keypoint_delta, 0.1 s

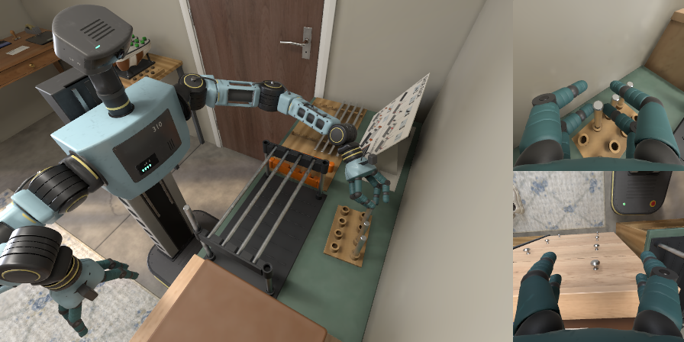R -375 580 168, 0 100 0, 55 0 83, 112, tips 19 -66 131, 19 66 131, -19 66 131, -19 -66 131. L 294 650 428, 33 49 -81, -93 0 -38, 30, tips 19 23 131, 19 -23 131, -19 -14 129, -19 13 129. Base. Camera 835, -6 75 66, 100 7 0

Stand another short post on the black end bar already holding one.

R500500500499500500499500500t500500500i500500500m500500500r500500500 L490432494496501499504501502t500500500i500500500m500516492r500484492 B500500500
